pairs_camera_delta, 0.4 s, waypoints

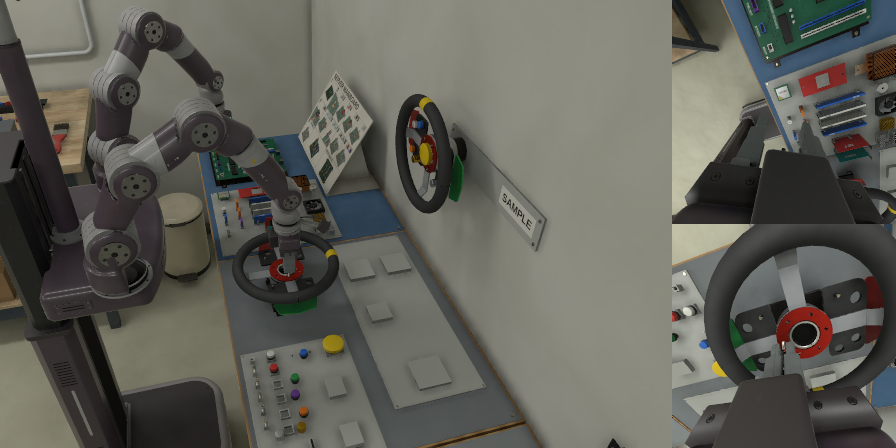R -119 107 1426, -2 78 62, -18 -61 77, 7. L -367 -239 1753, -1 79 61, 97 16 -18, 46. Base. Camera 1951, 2 -79 -61

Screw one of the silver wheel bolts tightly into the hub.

R: position x=+1 y=+3 z=+3 rotation rx=-0.4 ry=+0.1 rz=-0.2 grip=-7 | L: position x=+0 y=+0 z=+0 rotation rx=+0.0 ry=-0.1 rz=+0.0 | base forward=+0 left=+0 turn_left=+0.0
